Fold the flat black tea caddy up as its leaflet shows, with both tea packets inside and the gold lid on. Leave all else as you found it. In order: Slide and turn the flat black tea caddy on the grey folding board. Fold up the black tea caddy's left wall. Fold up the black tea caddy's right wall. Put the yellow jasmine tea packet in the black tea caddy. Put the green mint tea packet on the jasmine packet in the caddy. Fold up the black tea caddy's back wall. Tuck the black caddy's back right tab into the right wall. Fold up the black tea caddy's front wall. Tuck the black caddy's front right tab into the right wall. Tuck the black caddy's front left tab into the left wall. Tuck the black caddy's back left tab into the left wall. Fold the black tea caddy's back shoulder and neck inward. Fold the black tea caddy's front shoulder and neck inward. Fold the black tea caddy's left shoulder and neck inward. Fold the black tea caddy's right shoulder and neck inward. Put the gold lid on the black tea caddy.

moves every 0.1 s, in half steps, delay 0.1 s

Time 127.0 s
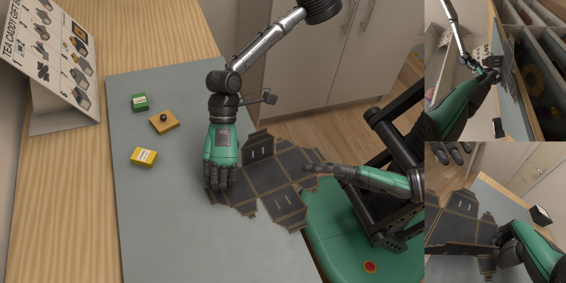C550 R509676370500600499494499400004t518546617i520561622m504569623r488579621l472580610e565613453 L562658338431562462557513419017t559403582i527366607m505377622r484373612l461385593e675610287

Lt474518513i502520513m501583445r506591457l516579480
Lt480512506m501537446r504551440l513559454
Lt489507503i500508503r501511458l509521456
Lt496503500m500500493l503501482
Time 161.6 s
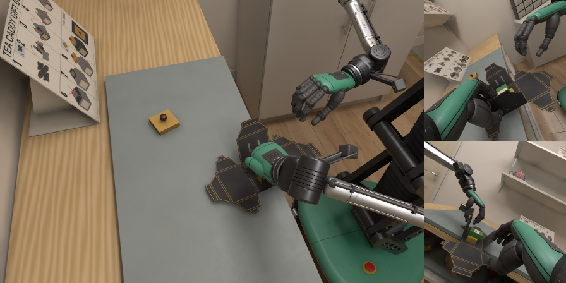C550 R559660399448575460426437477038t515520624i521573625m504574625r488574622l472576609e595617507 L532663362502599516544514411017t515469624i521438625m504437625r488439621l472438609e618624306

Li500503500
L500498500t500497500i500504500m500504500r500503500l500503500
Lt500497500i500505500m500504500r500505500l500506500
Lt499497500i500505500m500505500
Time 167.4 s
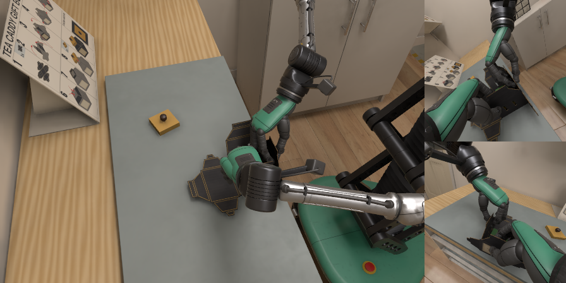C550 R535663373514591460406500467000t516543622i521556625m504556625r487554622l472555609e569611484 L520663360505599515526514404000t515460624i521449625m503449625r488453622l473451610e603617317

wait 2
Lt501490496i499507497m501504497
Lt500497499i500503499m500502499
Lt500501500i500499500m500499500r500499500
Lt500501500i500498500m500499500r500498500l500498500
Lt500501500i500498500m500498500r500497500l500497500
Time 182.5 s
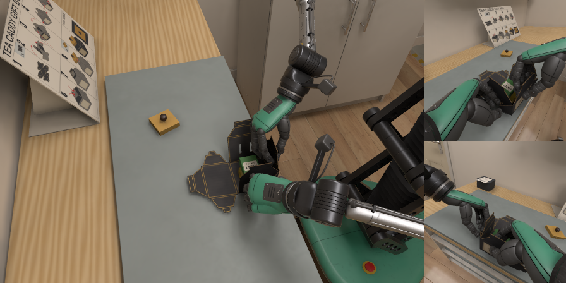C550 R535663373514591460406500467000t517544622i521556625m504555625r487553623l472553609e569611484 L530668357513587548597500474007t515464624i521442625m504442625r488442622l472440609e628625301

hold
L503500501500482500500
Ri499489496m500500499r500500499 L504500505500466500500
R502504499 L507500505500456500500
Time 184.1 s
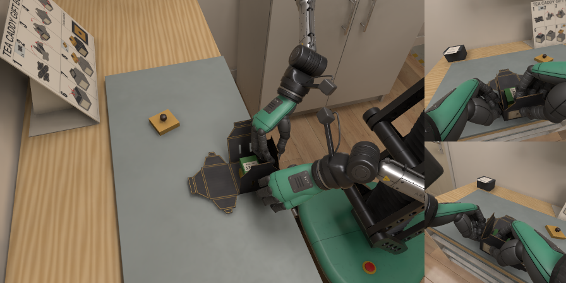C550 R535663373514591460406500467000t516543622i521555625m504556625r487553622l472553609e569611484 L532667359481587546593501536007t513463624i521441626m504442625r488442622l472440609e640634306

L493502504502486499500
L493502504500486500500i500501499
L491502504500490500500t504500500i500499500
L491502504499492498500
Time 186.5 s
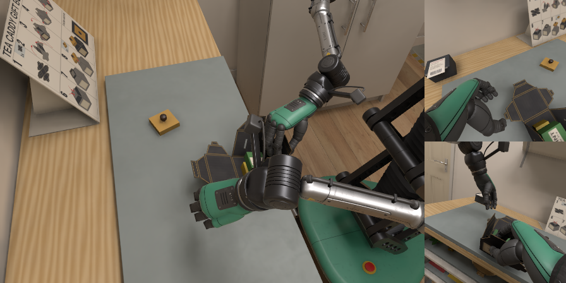C550 R541665374480587454412464469000t516544622i521556625m504556625r488554622l472553609e579620489 L504655344512588545598481511054t515488624i521419625m504419625r488418622l472416609e606616312

R514508502495500522500 L489498501498502501500
R509504500497500512500
L500502500500500500500
hold
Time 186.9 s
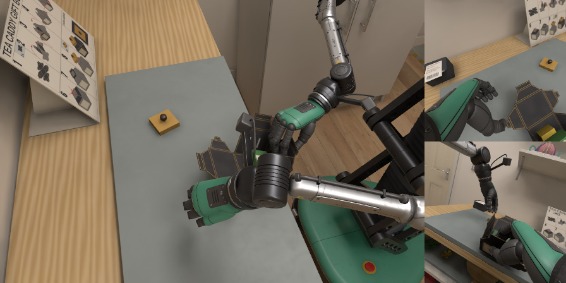C550 R542665374472583452417454469000t516544622i521556625m504556625r488554622l472553609e582623489 L502655344512589544598482510054t515488624i521419625m504419625r488418622l472416609e604615313

hold
L499512538500498500500
L495522576500496500500t500499500r500501500l500501500
L490518598504498498500i500501500m500501500
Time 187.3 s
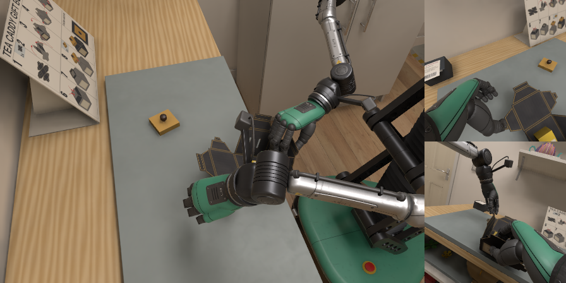C550 R542665374472583452417454469000t516544622i521556625m504556625r488554622l472553609e582623489 L502657351512589545598481511054t515487624i521419625m504419625r488419622l472416609e603617316

L488500590508502494500t500496500i500503500m500502500r500503500l500503500
L496478560514506489500i500501500m500500501r500503500l500503500
L508462525517508485500t500492500i500503500m500501500r500505500l500505500
L522462505513508489500t500497500i500504500m500504500
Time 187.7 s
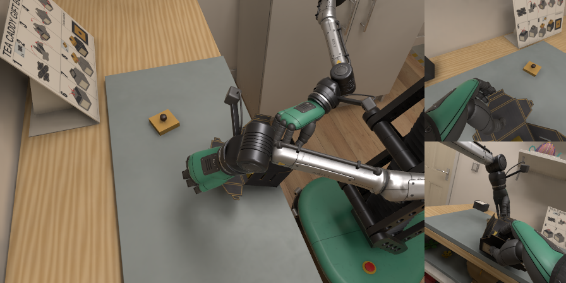C550 R542665374472583452417454469000t516544622i521556625m504556625r488554622l472553609e582623489 L501654365520583552596474506048t515483624i521421625m504419625r488422622l472420609e599615322

L531476505508508494500t500497500i500505500m500505500r500505500l501505500
Rt501513494i499489496m500499500 L537496507505508497500t500497500i500505500m500505500r500504500l501504500e520512477
L534506510506506499500i500505500m500505500r500505500l500505500
R497498499501500497500 L530514512506504504500i499500500m500505500
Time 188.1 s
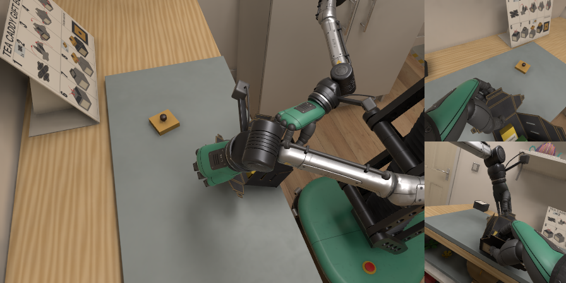C550 R542666374472583452417454469000t516544622i520556625m504556625r488554622l472553609e582623489 L508651366524580554596471500038t515479624i521426625m504426625r488428622l473426609e602617318

R495498498501500493500 L527516514504502507500t500497500i500499500m500505500r500504500l500504500
R490496498504500485500 L519516511500498509500m500505500
R486494498506498479500 L510516511498494510500t499497500m500505500r500504500l500504500
R484492499504498476500 L504516509498494510500t499497500m500501500
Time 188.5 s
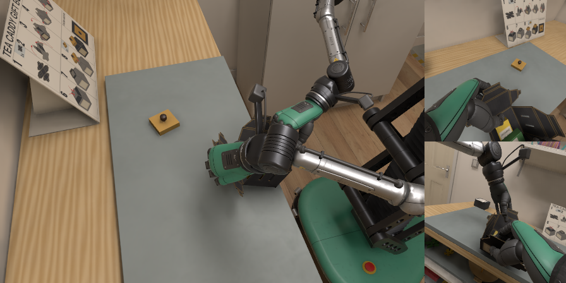C550 R541665374480586454413462468000t516544622i520556625m504556625r488554622l472553609e580621489 L512655369519581555597477501033t515476624i521425625m504431625r488432622l472430609e607622316

R484494499504500476500 L505516506495494509500t500497500m500499500r500504500l500504500
R483496497505500473500 L505516506495494509500t500496500
R482496495507500472500 L506516508494494510500r500504500l500504500
R480498496507500470500e468468484 L508518507494494510500t500497500r499500500
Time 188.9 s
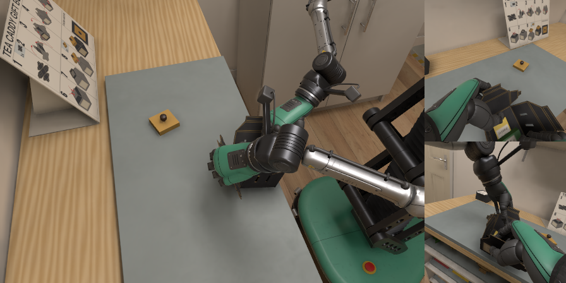C550 R538664374496590456408480468000t516544622i520556625m504556625r488554622l472553609e575616487 L512658370511584553598484506030t515472624i521425625m504430625r488435622l472434609e611625316

R480500496506500471500 L508520507494494510500t500494500r500499500l500504500
R483502497506500475500 L503518505495496507500t500498500i500501500m500501500r500498500l500498500
R488504497506498479500 L498516505495496504500t500496499i500504500m500503500l500496500
R493504499503498488500 L497508504496498502500t501491497i500508499m500505499r500502499
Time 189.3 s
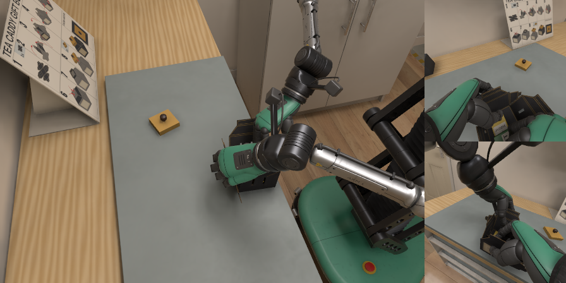C550 R535663373512591460406498467000t516544622i520556625m504556625r488554622l472553609e570611484 L513662371504586550599489510025t515468624i521426625m504431625r487433622l472434609e614627316

Rr500500501 Lt501486495i500510498m500506498r500503499l500499500
hold
Lt500496499i500503499m500503499l500502500
Rr500499500 Lt500499500i500502500m500502500r500501500
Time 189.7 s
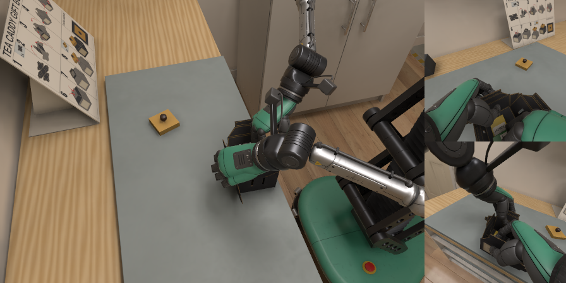C550 R535663373514591460406500467000t516544622i520556625m504556625r488554623l472553609e570611484 L513662371504587549599490510005t516455620i521435624m504436624r487436621l472433609e614627316

L500500500t500499500
Lt500496499i500503500m500503500r500501500l501501500
Li500503499r500501500l500502500
Li500503499m500503499l500502500
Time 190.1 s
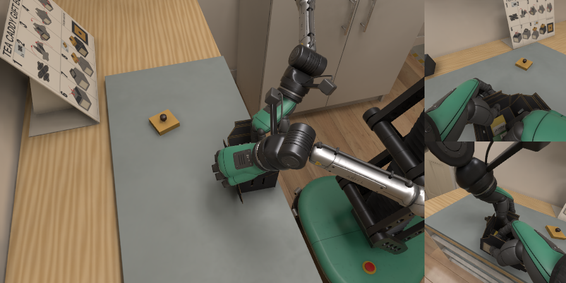C550 R535663373514591460406500467000t516544622i520556625m504556625r487553623l472553609e570611484 L513662371504587549599490510000t516453619i521437624m504438624r487437621l472435609e614627316

Lt500497500i500503500r500501500l500502500
hold
Lm500503500r500501500l500501500
Lt501496499i499504499m500504500l500502500
Lr500501500l500502500
Lt501495498i500505499m500504499l500502500
Lt501494498r500501500l500502500
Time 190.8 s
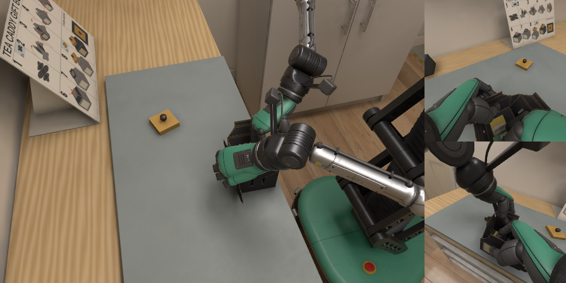C550 R535663373514591460406500467000t516544622i520556625m504556625r487553623l472553609e570611484 L513662371504587549599490510000t516453621i521439624m504440625r487439621l472440609e614627316

Lm501504499
L503502501r500501500
L504504500t500493497i499505498m500505498l500501500
L505504502r500501500
L503504501
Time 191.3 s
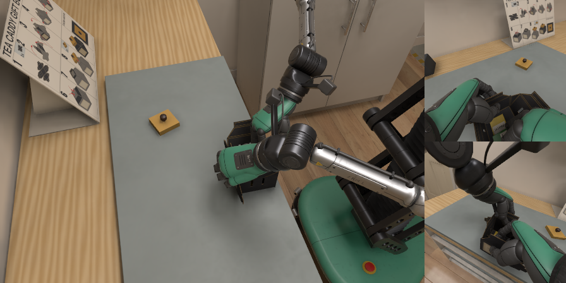C550 R535663373514591460406500467000t516544622i520556625m504556625r487553623l472553609e570611484 L513663371504587549599490510000t516452621i521439624m504440625r487440621l472441609e614627316

L503504501r500501500
Lt501493497
hold
Li500504499
R500500500
hold
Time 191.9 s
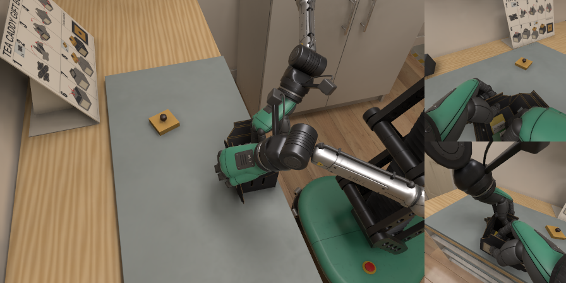C550 R535663373514591460406500467000t516544622i520556625m504556625r487553623l472553609e570611484 L514663371504587549599490510000t516453621i521439624m503440625r487440621l472441609e614627316

hold
Rt500513494m500500501r499500500
Rt500511495i500491496
Rt500505498i500496499m500499500r500500499
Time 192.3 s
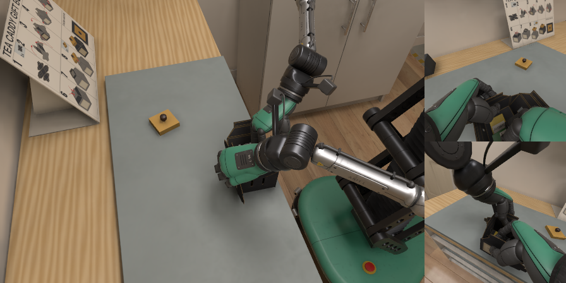C550 R535663373514591460406500467000t516544622i520556625m504556626r487554623l472553609e570611484 L514663371504587549599490510000t516453621i521439624m503440625r487440621l472441609e614627316

Rt500499500i500501500m500500499r501500500 L502506499
Ri500501500m500501499r501501500l500501500
Rt500498500i500502500m500502499r500502500l500503500 L503504501
Rt500498500i500502500m500503500r500503500l500504500
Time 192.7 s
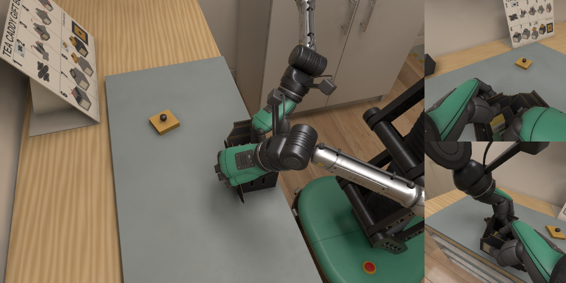C550 R535663373514591460406500467000t516542622i520558625m504557625r488554623l472554609e570611484 L514663371504587549599490510000t516453621i521439624m504440625r487440621l472441609e614628316

Rt500495500i500504500m500505500r500506500l500506500 Lt500492497
Rt500491501i500506500m500507500r501507499l500510500
Rt500490502m500506500r500508499l500510500
Rt499492502i501504500r500508499 L500506500
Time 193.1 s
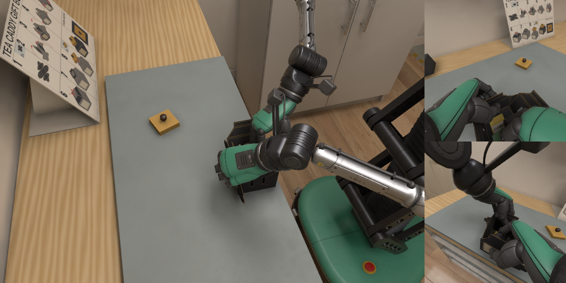C550 R535663373514591460406500467013t516535622i520563625m504563625r488560622l473563609e570611484 L514663371504587549599490510000t516452621i521439624m503440625r487440621l472441609e615628316

R498498501r500505500
R496474511r500502500l500501500 L500504500
R493444526t500498500 L503504501
R487424537
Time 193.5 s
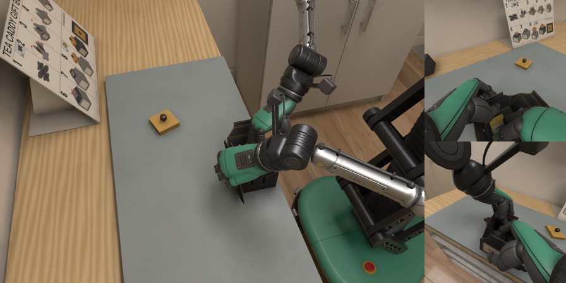C550 R534660374514591460406500467021t515529624i521565625m504565625r488566622l473567609e569608486 L513663371504587549599490510000t516452621i521439624m503440625r487440621l472441609e614628316

R483422542497502499500t500497500i500502500m500502500r500501500l500502500 Lt500491496
R476440543492504497500t500492500i500507500m500507500r500507500l500508500
R469466542488504495500t500488500i500512500m500513500r500511500l500512500
R462488541484506494500t500484500i500516500m500516500r500512500l500516500e518480538
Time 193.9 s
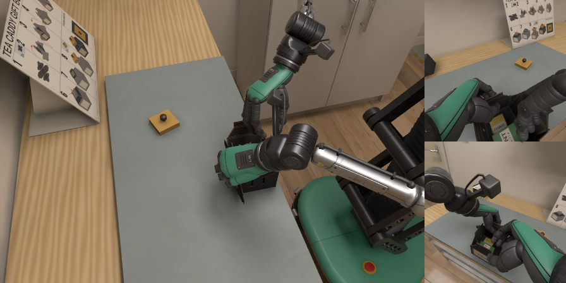C550 R530647383514589457405499469031t515524624i521570625m504570625r488570622l473572609e571602495 L514663371504587549599490510000t516452621i521439624m503440625r487440621l472441609e614628316

R459498540481506494500t500482500i500517500m500517500r500514500l500517499
R464510535479508494500t500482500i500518500m500517500r500517500l500516497
R470522526479508494500t500482500i500517500m500518500r500517500l500514495
R481532511479508494500t501483499i500516499m500518500r500519500l499512494
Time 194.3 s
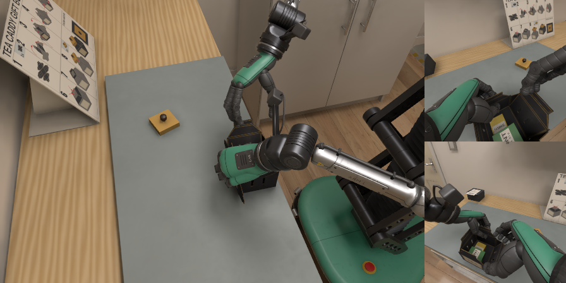C550 R523647390515582445404500473074t515503624i521592625m504591625r488589622l473594608e575601501 L514663371504587549599490510000t516452621i521439624m503440625r487440621l472441609e615627316

R487536500479508494500t500483496i500517496m500518497r500517497l500511494
R491538495482508495500t500485494i500514494m500514495r500516495l499513492 L500506500
R493536495485506496500r500511496
R496526497489504496500t500496497
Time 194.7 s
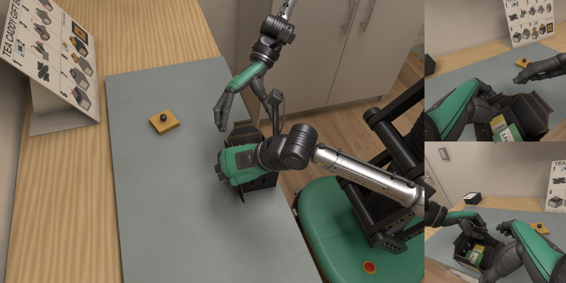C550 R520654389515573434402500478096t515482620i521611621m503612622r488611618l473607600e578606500 L514663371504587549599490510000t516452621i521439624m503440625r487440621l472441609e614627316

Rt502499499 L503504501
Rl500501499
hold
R500500500
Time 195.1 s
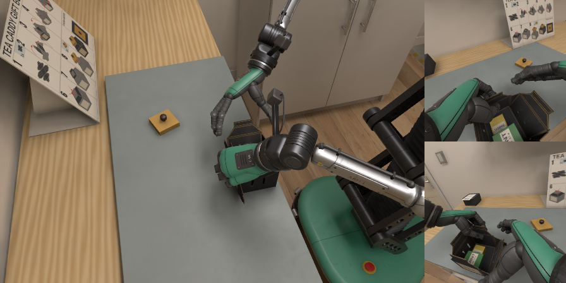C550 R520656389515571431402500479096t517480619i521614619m503614621r488615618l472611598e578606500 L514663371504587549599490510000t516452621i521439624m503440625r487440621l472441609e614627316

Rt498500500 Lr500500501
R499502498i500499501m501500501r500499500
R501518484t499502501m501499501
R505538464t500501501r500498501l499496503 Lt500491495r500503499
R508546456501498502500t500505503i500494503m500494503r500495503
